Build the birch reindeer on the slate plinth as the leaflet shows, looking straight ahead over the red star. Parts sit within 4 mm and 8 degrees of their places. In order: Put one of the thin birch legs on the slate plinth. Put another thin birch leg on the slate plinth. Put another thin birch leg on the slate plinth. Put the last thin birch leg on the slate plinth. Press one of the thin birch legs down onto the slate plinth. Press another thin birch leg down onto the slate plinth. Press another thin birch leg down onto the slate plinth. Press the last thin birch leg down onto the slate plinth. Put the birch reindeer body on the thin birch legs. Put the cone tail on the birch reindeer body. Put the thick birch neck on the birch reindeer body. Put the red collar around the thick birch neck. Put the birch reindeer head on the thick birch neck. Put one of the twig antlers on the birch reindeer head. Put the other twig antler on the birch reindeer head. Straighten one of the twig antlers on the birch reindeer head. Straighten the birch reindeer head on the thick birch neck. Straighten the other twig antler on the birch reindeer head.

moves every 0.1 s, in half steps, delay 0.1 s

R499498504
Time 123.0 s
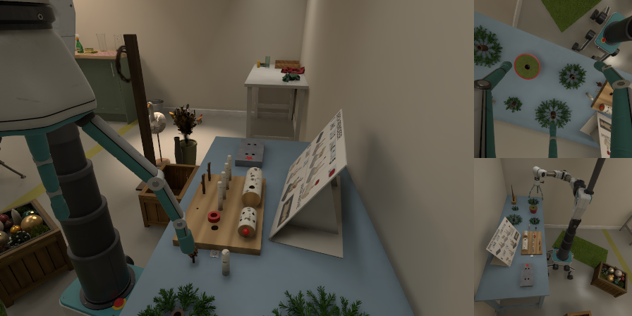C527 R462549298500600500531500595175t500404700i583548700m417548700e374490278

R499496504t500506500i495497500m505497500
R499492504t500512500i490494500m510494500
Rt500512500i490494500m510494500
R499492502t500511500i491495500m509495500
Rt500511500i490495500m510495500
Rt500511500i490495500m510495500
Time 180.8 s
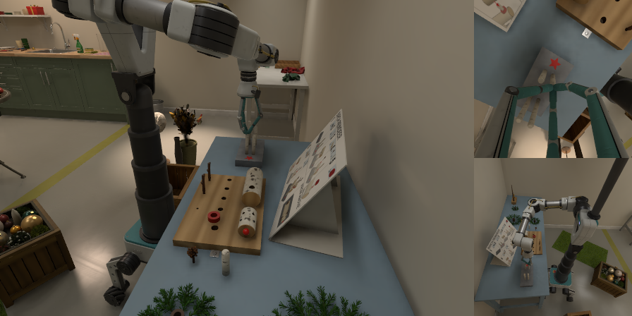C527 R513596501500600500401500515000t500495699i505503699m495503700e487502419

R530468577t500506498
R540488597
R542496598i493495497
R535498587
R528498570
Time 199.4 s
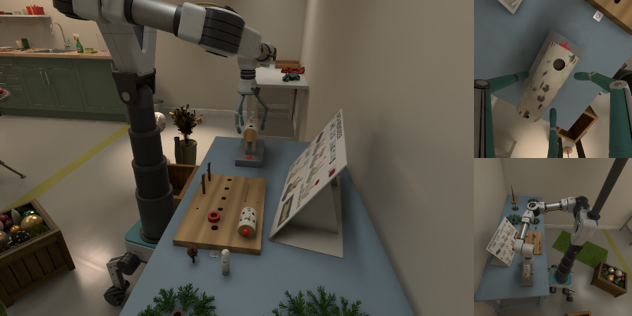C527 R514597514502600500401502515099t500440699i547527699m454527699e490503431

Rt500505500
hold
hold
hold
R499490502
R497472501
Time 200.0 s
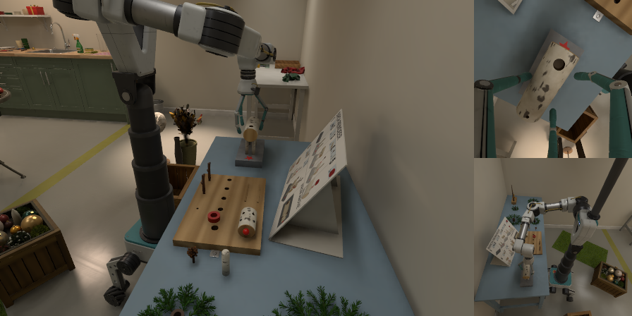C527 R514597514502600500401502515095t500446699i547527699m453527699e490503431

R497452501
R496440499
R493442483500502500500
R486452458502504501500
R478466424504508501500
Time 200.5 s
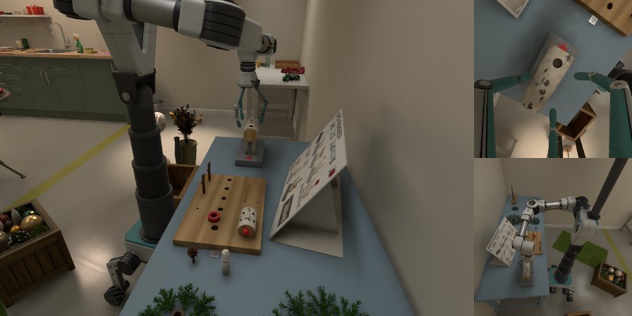C527 R513589513502600500401502515095t500446699i547527699m453527699e491499429

R470484392508510502500
R464498369508512502500
R461508359510514503500
R460514357510514503500
R459518359510514503500e400502359
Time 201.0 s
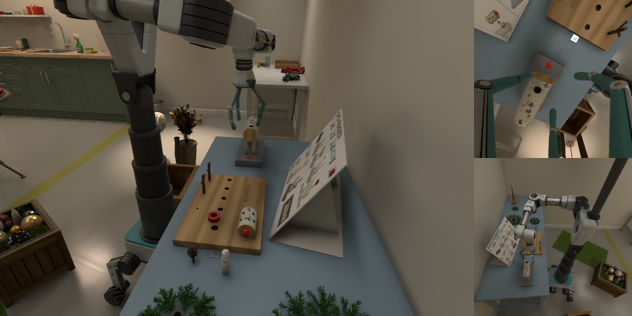C527 R508586492501600504402500522095t500446699i547527699m453527699e482497405

R459522359508514502500e393500369
R459522359508514502500e382498376
R459524359508514502500e373502386
R461522359510514501500e362498393
R461522359510514501500
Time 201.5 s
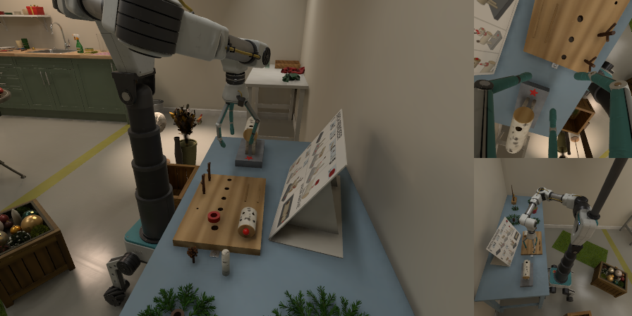C527 R500590462501599511405497532095t500446699i547527699m453527699e459497378

R461522359510514501500
R461522359508514502500
R461522359508514502500
R461522359508514502500
R459524359510514501500
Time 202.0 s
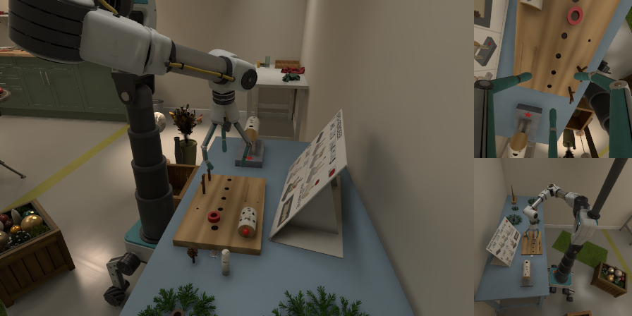C527 R492595433501598518409494541095t500446699i547527699m453527699e430497361

R459522359510514501500
R461522359508516501500
R461522359508514502500e407484487
R462522358508514502500
R460524357510514501500
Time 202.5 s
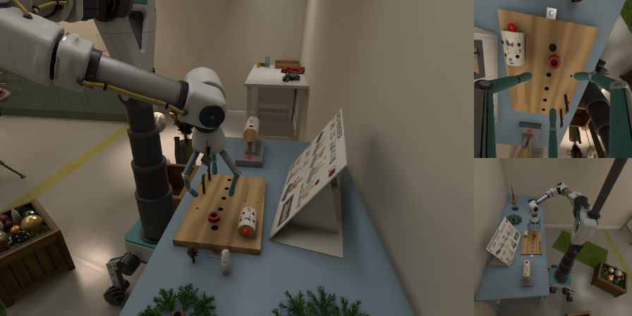C527 R484600404502597525414489549095t500446699i547527699m453527699e406495355

R461524359508516501500
R460526363508514501500
R464528369508514501500
R469530387506512500500
R476530417504510499500
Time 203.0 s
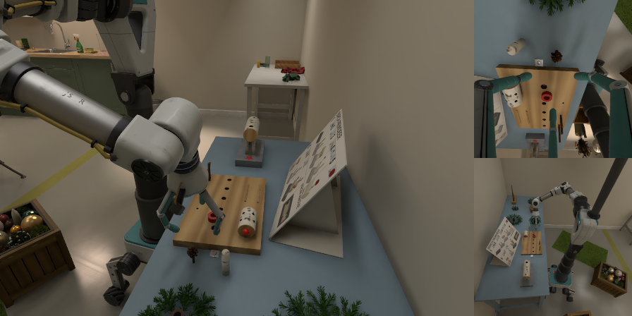C527 R476606375504595532419484557095t500446699i547527699m453527699e394494355

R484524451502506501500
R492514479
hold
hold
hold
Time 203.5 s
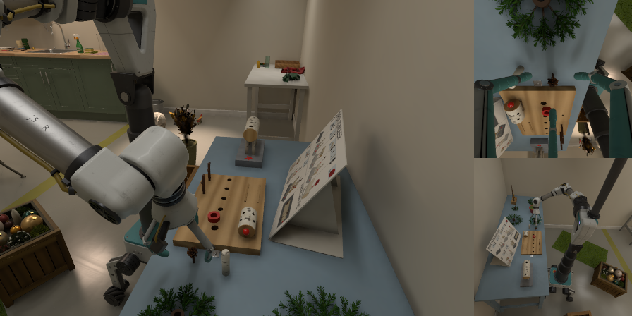C527 R473611363505594534422483560095t500446699i547527699m453527699e394496355

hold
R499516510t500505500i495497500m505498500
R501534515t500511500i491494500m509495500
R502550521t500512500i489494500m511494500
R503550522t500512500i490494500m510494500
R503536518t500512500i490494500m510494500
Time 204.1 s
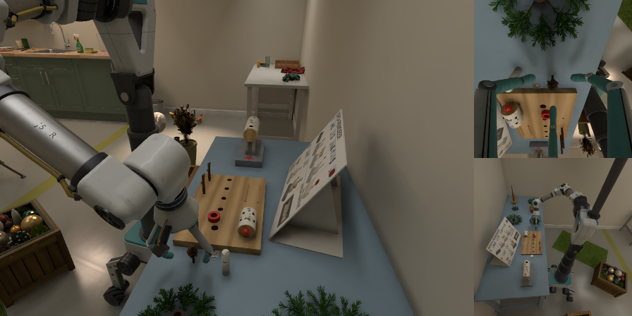C527 R473615365505594534422483560076t500456699i539522699m461523699e396498356

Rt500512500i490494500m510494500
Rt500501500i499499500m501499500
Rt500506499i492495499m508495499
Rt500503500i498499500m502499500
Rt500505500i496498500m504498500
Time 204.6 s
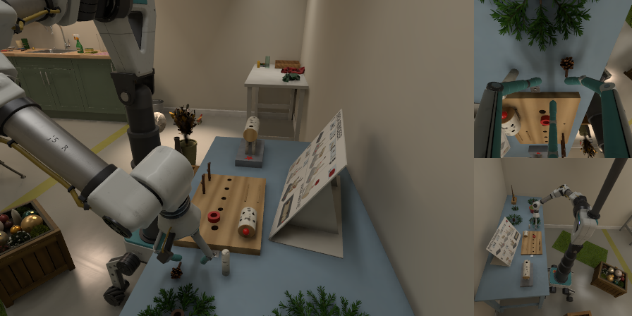C527 R474620367505594534422483560053t500467699i528516699m471516699e398500356

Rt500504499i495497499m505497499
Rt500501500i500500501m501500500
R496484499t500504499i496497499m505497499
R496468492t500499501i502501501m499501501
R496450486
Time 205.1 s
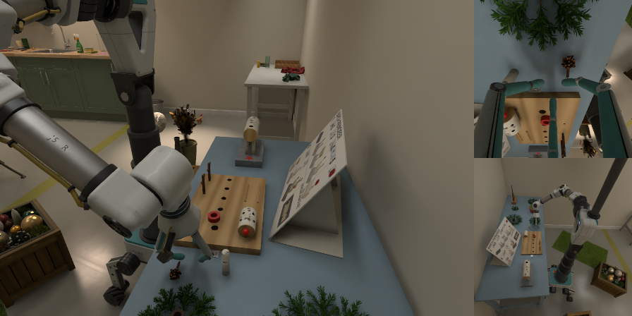C527 R474620366505594534422483560040t500474699i523513699m477513699e398500356

R495442484
R495442484
R496448486
R498472493
R501500504e506498500
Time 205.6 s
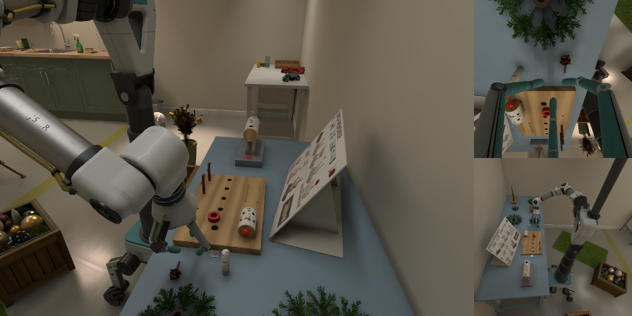C527 R473610363505594533422483560041t500473700i524513699m477514700e393496355

R501514511
R501512509
hold
hold
hold
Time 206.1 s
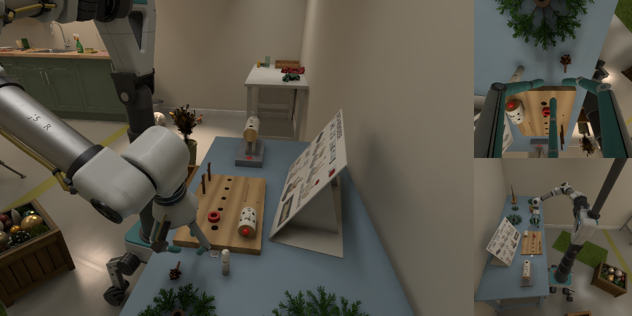C527 R473611363505594534422483560041t500473700i524513700m477514700e394495355

R496486499500502500500t500503500i497498500m502498500
R494476494499506502500t500506498i493496498m507496498
R492476491497514503500t500502500i498499500m502499500
R490484493496522505500t500505499i494497499m506497499
R489494494493532508500t500499501i502501501m498501501
